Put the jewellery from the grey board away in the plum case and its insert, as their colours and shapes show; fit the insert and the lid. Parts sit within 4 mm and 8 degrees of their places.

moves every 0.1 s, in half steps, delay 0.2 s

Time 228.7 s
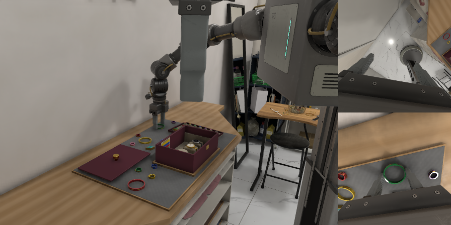C518 R491631583500600500551500586057e538519589 L508517326500600500504500600110e571435321

R536394375
R536390366
R539394367
R537406368
R539426367e439462448 Le498500501
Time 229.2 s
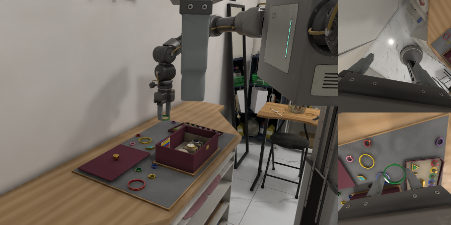C518 R498610557499600500551501586057e538508591 L508517326500600500504500600110e570435321

R538472365e423484429
R538522365
R538568365
R536592371499498498500
R534598382
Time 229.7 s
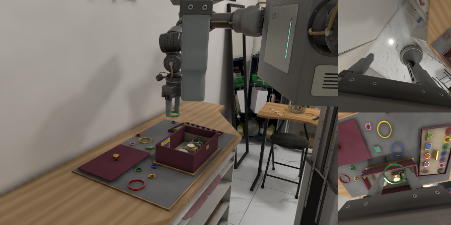C518 R508597524499600500551500586057e523503577 L508517326500600500504500600110e570435321

R530588399
R521562432
R512534463
R504512488
R503504497
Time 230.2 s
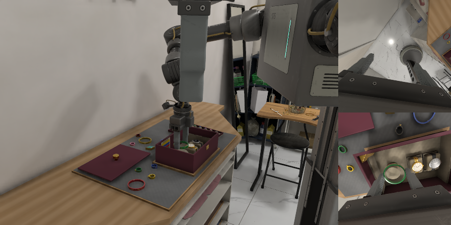C518 R516619497501600500550499586057e511523552 L508517326500600500504500600110e571435321

hold
hold
hold
R498512501
R498526501
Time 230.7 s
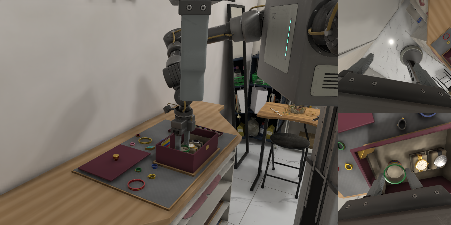C518 R516620496500600500551500586057e511525550 L508517326500600500504500600110e571435321

R501538502
R501538502e504520494
R501532502
R500522500
R500516500
